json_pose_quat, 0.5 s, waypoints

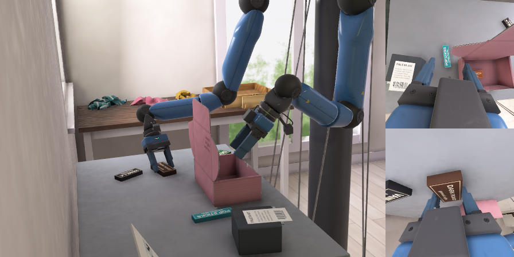R 463 -327 20, 8 57 -82, -99 14 0, 54. L 512 131 206, 52 -38 -76, -59 -81 0, 70. Base. Camera 1384 1047 622, -59 -76 -27, -78 62 -5
{"right": {"position": [0.463, -0.327, 0.020], "rotation": [0.228, -0.625, 0.720, 0.196], "gripper": 0.054}, "left": {"position": [0.512, 0.131, 0.206], "rotation": [0.106, 0.893, -0.290, 0.327], "gripper": 0.070}, "base": [0.000, 0.000, 0.000]}

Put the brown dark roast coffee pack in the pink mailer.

{"right": {"position": [0.440, -0.321, 0.055], "rotation": [0.228, -0.623, 0.722, 0.196], "gripper": 0.049}}
